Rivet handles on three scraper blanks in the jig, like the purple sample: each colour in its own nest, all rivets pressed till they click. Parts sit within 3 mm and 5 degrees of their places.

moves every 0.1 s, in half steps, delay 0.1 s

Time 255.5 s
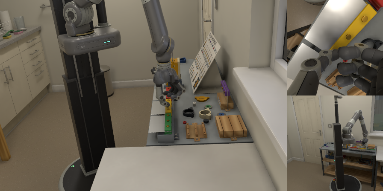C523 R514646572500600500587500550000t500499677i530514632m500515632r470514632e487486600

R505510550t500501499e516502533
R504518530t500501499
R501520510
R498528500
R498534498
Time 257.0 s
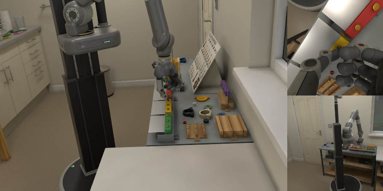C523 R516647593500600500587500550000t500500676i530514632m500515632r470514632e490484614

R498528498
R498534498
R502532500
R506524502t500496504
R510502505
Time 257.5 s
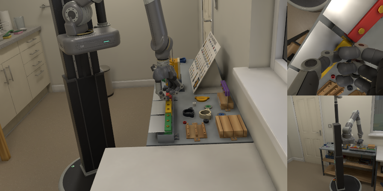C523 R514650592500600500587500550000t500505671i530514632m500515632r470514632e492487611

R512482505t500494506
R508484503t500494505
R502490500t500497502
R498496498t500499500
Rt500501499
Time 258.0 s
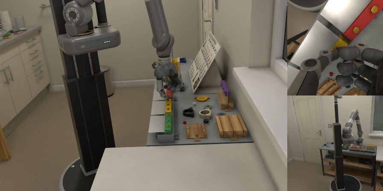C523 R516647593500600500587500550000t500499677i530514632m500515632r470514632e491484614

hold
hold
R500494506500512500500
R503488514500528500500
R503484522500544500500e503490546
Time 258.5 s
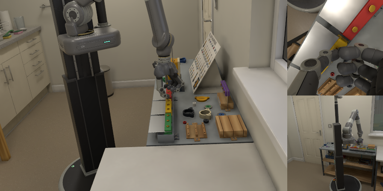C523 R516646594500600500590500544000t500499676i530514632m500515632r470514632e490484615

R504482526500556500500
R504482526500562500500
R504484526500564500500
R503488522500562500500
R503492520500558500500
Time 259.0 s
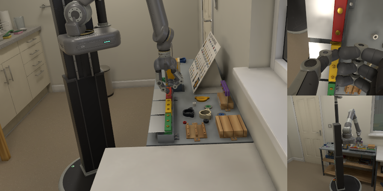C523 R517641601500600500599500489000t500499676i530514632m500515632r470514632e491481628

R501496518500556500500
R501498514500554500500e507508546
R501498512500552500500e507510544
R503500512500550500500
R503502512500548500500
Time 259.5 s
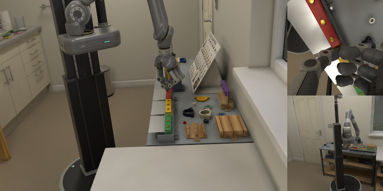C523 R517640605500600500580500440000t500499676i530514632m500515632r470514632e492482640

R501502512500546500500
R501502510500546500500
R501502510500546500500
R503504508500544500500
R501506508500542500500
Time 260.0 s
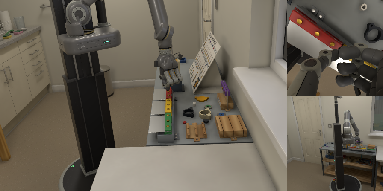C523 R518641608500600500549500413000t500499676i530514632m500515632r470514632e493485648

R501506510500542500500e504516530
R501506508500542500500e504518532
R501510508500540500500
R500514506500538500500
R502518506500532500500
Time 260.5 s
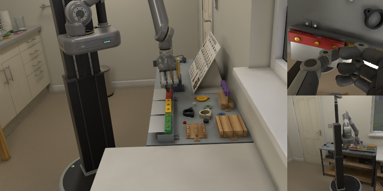C523 R518643610500600500506500400000t500499676i530514632m500515632r470514632e494489656

R500522504500524500500
R500522504500512500500
R500522500
R500528502
R500536502
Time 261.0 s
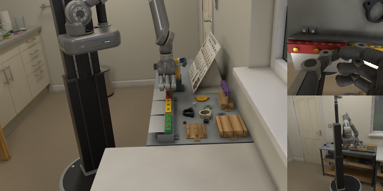C523 R518648611500600500491500400000t500500675i530514632m500515632r470514632e497495658

R500534498t500498502
R499524490t500497503
R499502486500500500500t500495505
R499480488t500494506e490486503
R501474514
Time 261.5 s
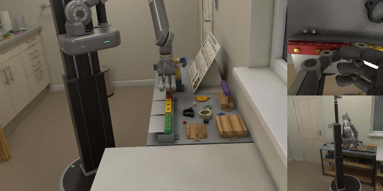C523 R518649612500600500491500400000t500502674i530514632m500515632r470514632e497495658

R503476546t500497502
R504492556t500500501
R505510552t500501500
R504518532
R501520512
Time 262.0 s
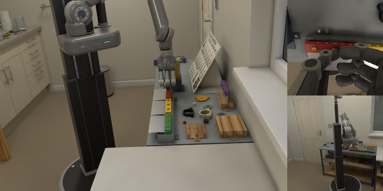C523 R519646622500600500491500400000t500499677i530514632m500515632r470514632e493492666

R500528502
R500536500
R498532494t500497502
R497524488t500495503
R497502484e502504500
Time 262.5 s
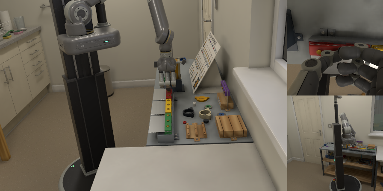C523 R520650626501600500491500400000t500505671i530514632m500515632r470514632e494495667

R497482488t500493506
R499476516t500496504
R501476546
R502492560t500501500
R504508556
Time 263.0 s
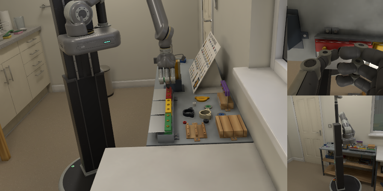C523 R520645630500600500491500400000t500498677i530514632m500515632r470514632e490492671

R502518534
R501522512
R500528502
R500534498
R500534494
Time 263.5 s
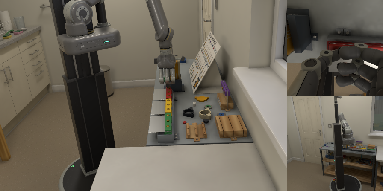C523 R520649638501600500491500400000t500503673i530514632m500515632r470514632e489494676

R499524490t500497503
R497502484t500495505e502504500
R497482484t500494506
R499474490t500495504
R500474496
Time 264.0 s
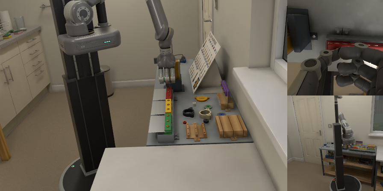C523 R520648637500600500491500400000t500501675i530514632m500515632r470514632e488494676

R498486500t500500501
Rt500501500
hold
Rt500501499
R500496498
R499482492
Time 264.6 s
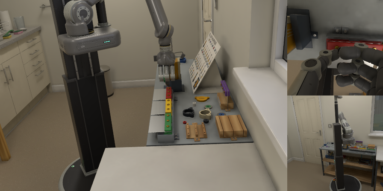C523 R520645636500600500491500400000t500500677i530514632m500515632r470514632e487491676

R497466480
R493454456
R490448435
R489448421
R487450419e493472460
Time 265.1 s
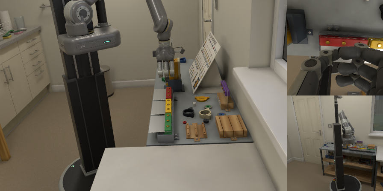C523 R519635627500600500491500400000t500500676i530514632m500515632r470514632e484483670

R485452417
R487454417
R485454417
R483454417
R479454423
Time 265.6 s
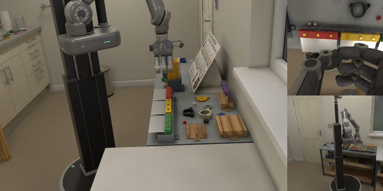C523 R516622607500600500491500400000t500500676i530514632m500515632r470514632e482475658

R476458431
R479468447
R486478467
R493490484
hold
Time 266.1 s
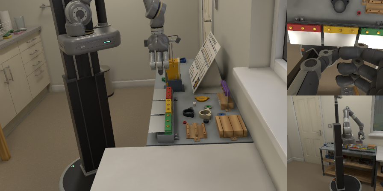C523 R510611588500600500491500400000t500500676i530514632m500515632r470514632e479470648

R500500500
hold
Rt500499500i500500501m500500501r500500501
Rt500487505i500504514m500504514r500504514
Rt500457510i500524537m500524537r500525537
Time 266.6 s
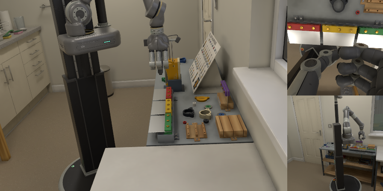C523 R509611587500600500491500400000t500500676i530514632m500515632r470514632e479470648

Rt500436507i500556544m500555544r500556544
Rt500425496i500566528m500566528r500566528
Rt500442490i500546508m500545508r500545508
Ri500519499m500519499r500519499
Ri500510498m500509498r500510498
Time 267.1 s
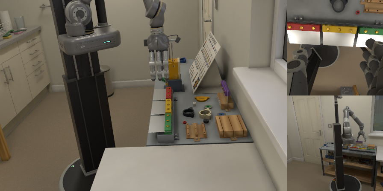C523 R509611587500600500491500400135t500423682i530581680m500581680r470581680e479470648

hold
hold
Ri500501500
Rm500501500
hold
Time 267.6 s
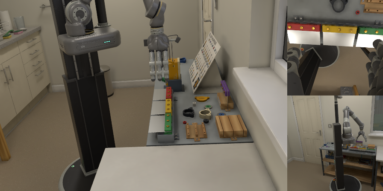C523 R509611587500600500491500400153t500408676i530591678m500590678r470591678e479470648

hold
hold
hold
hold
hold
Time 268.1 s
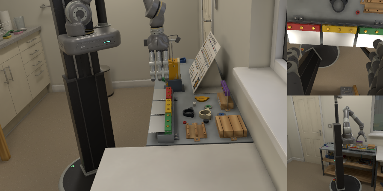C523 R509611587500600500491500400153t500407676i530591678m500591678r470591678e479470648

hold
hold
hold
hold
hold
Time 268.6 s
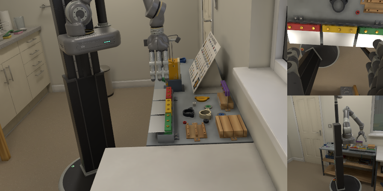C523 R509611587500600500491500400153t500407676i530591678m500591678r470591678e479470648

done
